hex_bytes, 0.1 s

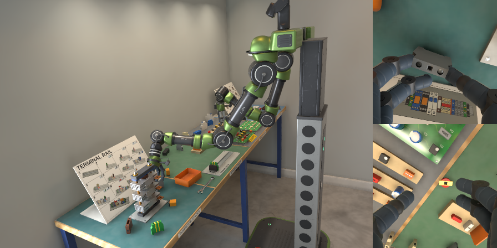R 194 620 1906, 0 100 -1, 15 -1 -99, 52, tips 0 -35 146, 12 34 147, -12 34 147. L -228 726 1303, 0 100 0, -36 0 -93, 23, tips 0 20 142, 12 -32 147, -12 -10 141. Base. Camera 779, -3 31 95, 99 10 0

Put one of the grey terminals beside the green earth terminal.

8008008008008008009628008008008008008008008008008008087BC800800800ED780082881B8007EB8108007DF818800800800
